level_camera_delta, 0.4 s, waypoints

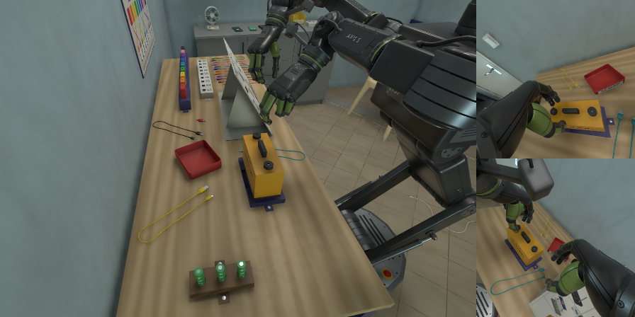R 90 296 712, 15 98 -16, -81 3 -59, 40, tips 15 19 124, 24 74 125, 6 74 125, -10 40 66, -22 39 60. L 97 327 536, -10 99 7, 80 4 60, 40, tips 15 -19 124, 24 -74 125, 6 -74 125, -10 -40 66, -22 -39 60. Base. Camera 566, 0 67 74, 100 0 0

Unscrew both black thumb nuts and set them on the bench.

R480537429493483497486t501508499i500495499m500495499r500501499l501500499 L494528464507461507485t501492499i500505499m500505499r500500499l501500499 B500500500
